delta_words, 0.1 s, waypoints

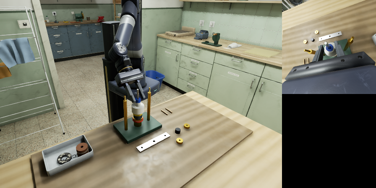R -10 366 630, 41 71 -58, -82 0 -58, 38. Base. Camera 1360, 0 48 88, 100 -1 0

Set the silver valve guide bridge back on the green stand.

R up 40 tipaway 0 B500500500
